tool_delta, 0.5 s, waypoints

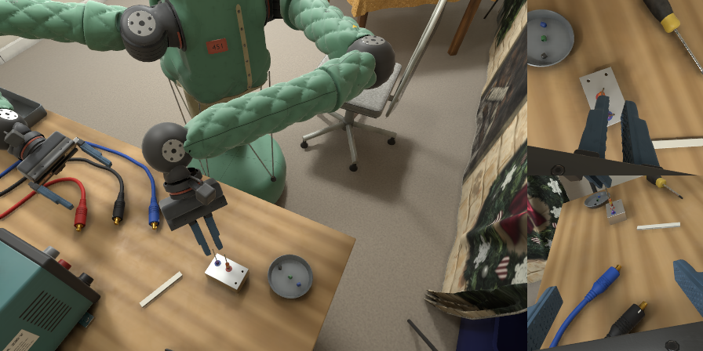R -408 574 436, 82 42 -40, -47 8 -88, 110. L -123 594 291, 27 83 -49, -87 0 -49, 14. Camera 704, -3 79 61, 100 4 0

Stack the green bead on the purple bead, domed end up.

R500500501500500500500 L535461503503468490500
